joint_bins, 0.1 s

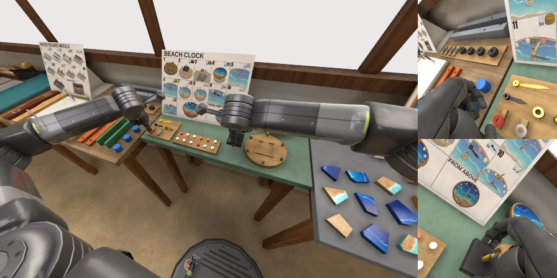R joints 106 4 -95 94 -122 86 -86, 513 94 854, 0 1 -100, 100 -1 0, 50, tips 15 12 124, 24 77 125, 6 77 125, -10 41 56, -22 42 51. L joints 88 81 -81 113 50 -86 89, 471 483 825, 0 0 -100, -57 -82 0, 14, tips 17 -26 106, 18 -68 108, 6 -43 74, -10 -40 66, -21 -40 59. Torso joints 174. Base. Camera 159 36 1251, 59 29 -76, 37 -93 -6

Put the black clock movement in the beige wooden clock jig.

128 140 127 135 127 125 124 94 128 128 128 128 128 128 128 128 128 128 128 128 128 128 128 128 128 128 128 128 128 128 39 128 128 128 128 128 128 128 128 128 128 128 128 128 128 128 128 128 128 128
